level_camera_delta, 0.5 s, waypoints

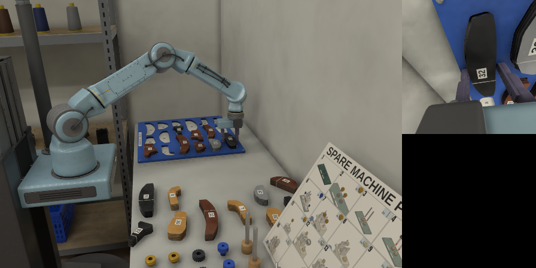R 128 559 1344, 0 100 0, -99 0 -16, 48. Base. Camera 1367, -1 37 93, 100 3 0

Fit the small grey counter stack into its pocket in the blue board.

R505480500500500500500 B500500500
